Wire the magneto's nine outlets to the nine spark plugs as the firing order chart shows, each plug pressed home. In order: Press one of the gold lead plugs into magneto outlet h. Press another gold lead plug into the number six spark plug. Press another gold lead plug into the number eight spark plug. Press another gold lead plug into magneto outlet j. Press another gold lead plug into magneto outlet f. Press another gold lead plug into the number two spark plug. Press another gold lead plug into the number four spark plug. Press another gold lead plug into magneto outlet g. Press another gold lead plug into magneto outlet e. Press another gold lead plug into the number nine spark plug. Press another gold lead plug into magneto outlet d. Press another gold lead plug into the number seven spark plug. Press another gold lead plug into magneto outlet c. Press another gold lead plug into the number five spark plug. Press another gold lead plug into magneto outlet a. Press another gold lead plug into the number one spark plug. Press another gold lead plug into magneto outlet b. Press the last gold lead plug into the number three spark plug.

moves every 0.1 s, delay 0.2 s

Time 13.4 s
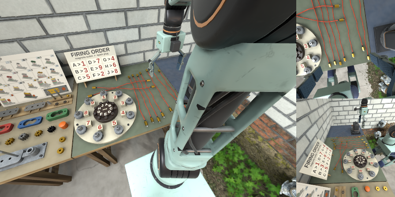C550 R521584363500600500592500539138e520503276

hold
B499503499
B495509498
B490517496
B485524494
B483529492
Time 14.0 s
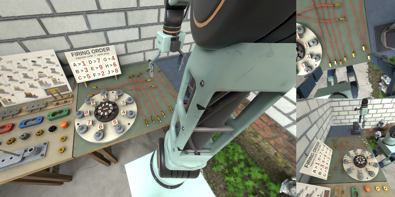C550 R521584363500600500592500539138e521503277

B483529492
B485526493
B489520495
B493512497
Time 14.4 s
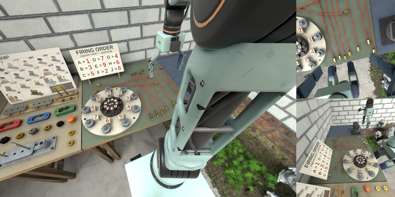C550 R521584363500600500592500539138e520503276

hold
hold
hold
hold
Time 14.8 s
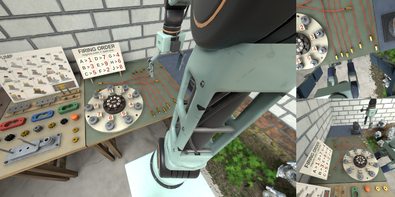C550 R521584363500600500592500539138e520503276

hold
R497508498496500498460
R493517497492501496460
R489525497488501495460
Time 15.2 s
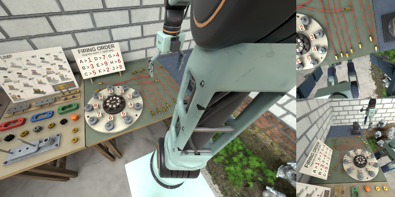C550 R520585363501600498592500539138e520503278

R487531495484501494460
R484537494481500492460
R483542494479500491460
R482544494478500491460
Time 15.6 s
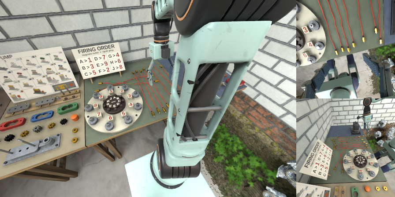C550 R514599361510596475593500538090e518506295

R482545494479500491460
R484543494480500492463
R485541493481500493500
R488537494484500494500
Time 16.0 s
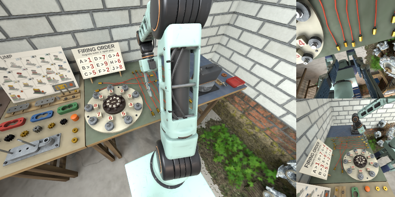C550 R507618358523581445593500538032e511520322

R490532494487500494500
R493527494490500496500
R496525494493500497500
R499519494496500499500
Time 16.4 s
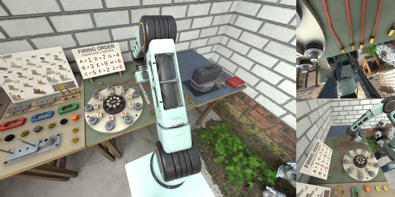C550 R502633355529564429592500538024e504536338

R501514495
R501508497
hold
hold
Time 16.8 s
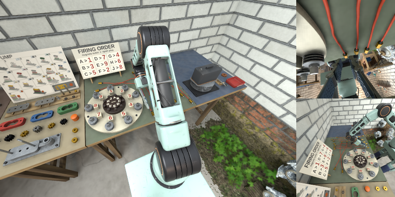C550 R502639353530561427592500538024e503540341

hold
R500501499
R501502498
R501503497
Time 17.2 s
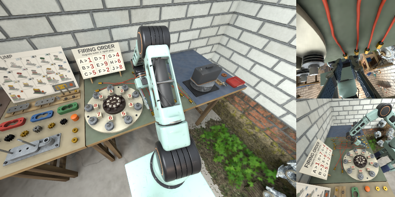C550 R502639353530562427593500538024e503540341

R502504496500499499500
R502504496
R502504496
R502504496
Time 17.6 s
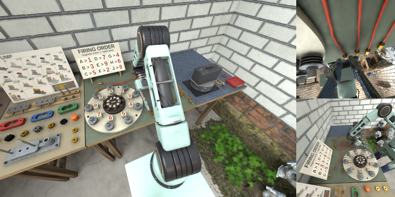C550 R503641352531561427592499539024e503540341

R502503496
R501503496
R502503496
R502503496
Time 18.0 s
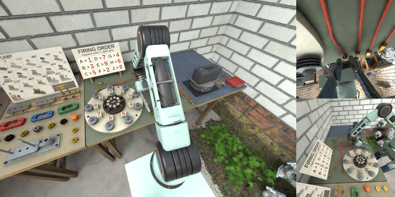C550 R504643350531561427592499539024e503539341

R502503496
R501504496
R501504498
R500503499
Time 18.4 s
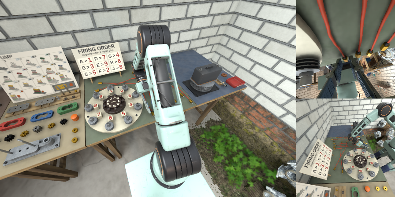C550 R504644348531561427592499539024e503539341

R500503500
R500503500
R500500500
hold
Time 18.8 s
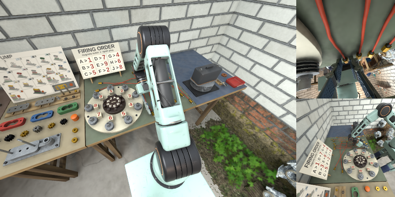C550 R504645348531561427592499539024e503540341

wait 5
R500502501
R500503501
hold
R500503500501500500476
hold
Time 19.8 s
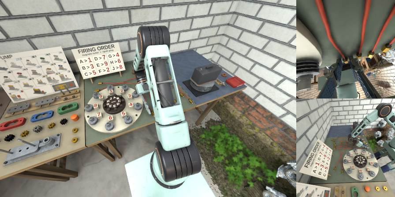C550 R504645348531561427592500539024e503540341

hold
hold
hold
hold
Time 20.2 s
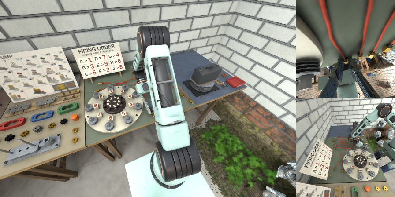C550 R504645348531561427592500539017e503540341

hold
hold
R500491502502498500500
R498479503504496501500
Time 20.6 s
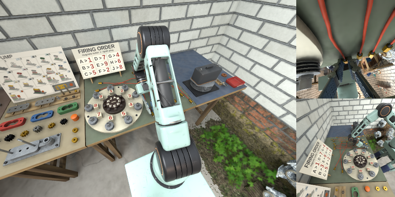C550 R504645348531561427592500539016e503540341

R491467502506492503500
R485462503508488505500
R480461505510483507500
R477463505512479508500
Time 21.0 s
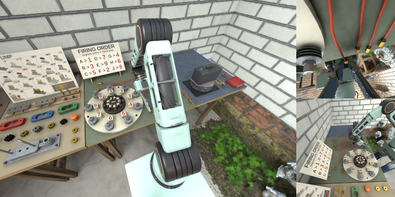C550 R502637349534566433589500545016e503532335

R474471504511476509500
R473482502509473509500
R473492502507471510500
R473498500506472510500
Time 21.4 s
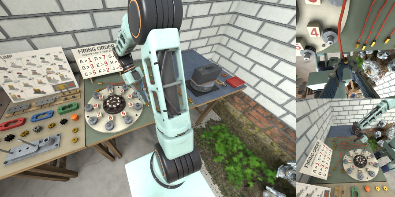C550 R493621351542580458572499570016e502518318

R472501502505472511500
R470502504505473514500
R467500509504476518500
R465496515503481521500
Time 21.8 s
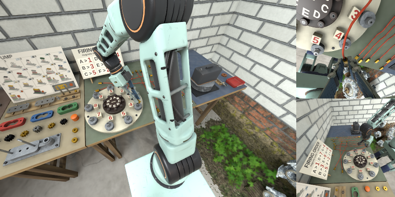C550 R479620351540591488530500595016e503511304

R464492522503487524500
R464489526502492527500
R464490525501494529500
R463493521500494530500
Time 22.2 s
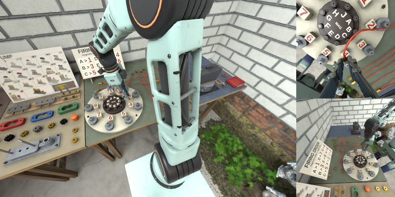C550 R463617359510600500504499600016e509508300

R463498513499493528500
R465503505499492526500
R468508497498492524500
R472510492497492520500
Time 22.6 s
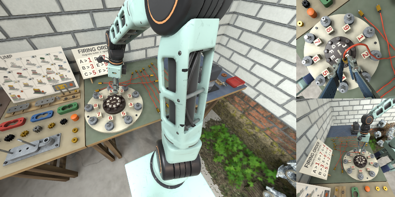C550 R447615366469595498493500600016e514509304

R476512492497492516500
R481513493498494512500
R486512495498496509500
R491511497499498505500
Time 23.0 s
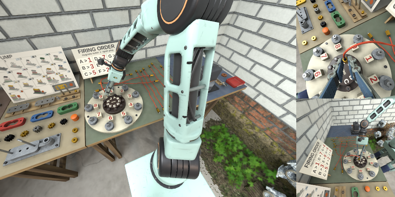C550 R435620363445583490481499598016e519514314

R496507498
hold
R500500499
hold
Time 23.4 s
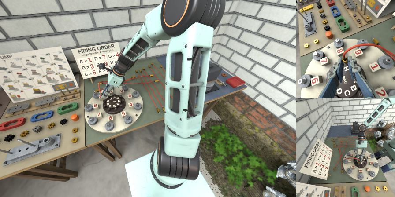C550 R432623362440579488478499598016e520516317

hold
R499504501499500501500
R498509501
R498509501499500500500
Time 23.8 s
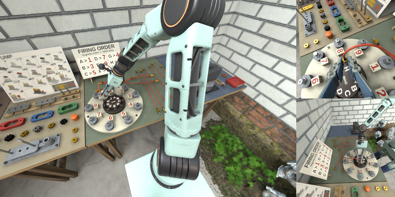C550 R432624362440579487478499598016e520517319

R499506500
R500507500
R501509500
R501512499500500499500
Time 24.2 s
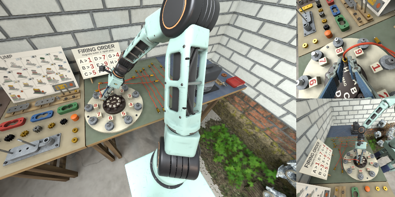C550 R431627363440579487478500598016e520518321

R500516499500500497500
R500518499500500496500
R501520499
R502519499500500496500
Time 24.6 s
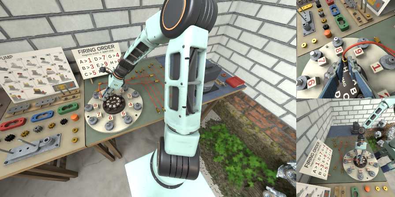C550 R430628363439578487479500598016e520519323

R502518500
hold
hold
R500507500500500498500
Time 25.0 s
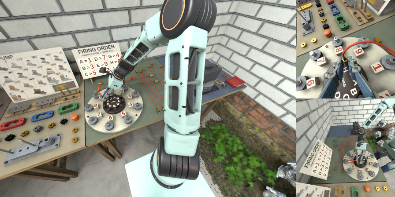C550 R430629363439578487478500598016e520520324

R500500500499500500500
R499498500
R499497500
hold
